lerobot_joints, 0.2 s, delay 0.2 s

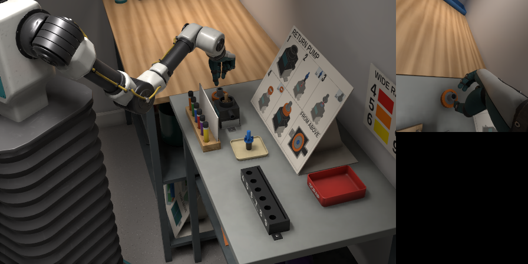R joints 34 3 75 14 -74 -18, 615 -224 85, 0 0 -100, 95 30 0, 33, tips 15 23 124, 23 71 125, 6 71 126, -10 41 65, -21 39 60. Torso joints 438. Base. Camera -807 -1240 1098, 64 51 -58, 59 -81 -6
{"j1.pos": 33.9, "j2.pos": 3.3, "j3.pos": 75.3, "j4.pos": 14.1, "j5.pos": -73.7, "j6.pos": -18.0, "grip.pos": 35, "thumb_x.pos": 15.2, "thumb_y.pos": 22.6, "thumb_z.pos": 124.3, "index_x.pos": 23.4, "index_y.pos": 70.6, "index_z.pos": 125.5, "middle_x.pos": 6.5, "middle_y.pos": 70.9, "middle_z.pos": 125.6, "ring_x.pos": -9.7, "ring_y.pos": 40.6, "ring_z.pos": 65.1, "little_x.pos": -21.1, "little_y.pos": 38.7, "little_z.pos": 59.7, "t1.pos": 437.6, "forward.pos": 0.0, "left.pos": 0.0, "turn_left.pos": 0.0}

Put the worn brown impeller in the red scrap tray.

{"j1.pos": 27.9, "j2.pos": 13.9, "j3.pos": 96.1, "j4.pos": 24.0, "j5.pos": -87.7, "j6.pos": -13.0, "grip.pos": 23, "thumb_x.pos": 15.2, "thumb_y.pos": 28.8, "thumb_z.pos": 124.3, "index_x.pos": 23.4, "index_y.pos": 65.6, "index_z.pos": 125.5, "middle_x.pos": 6.5, "middle_y.pos": 64.9, "middle_z.pos": 125.6, "ring_x.pos": -9.8, "ring_y.pos": 40.6, "ring_z.pos": 65.3, "little_x.pos": -20.9, "little_y.pos": 39.3, "little_z.pos": 59.9, "t1.pos": 437.6, "forward.pos": -0.1, "left.pos": 0.2, "turn_left.pos": 0.0}
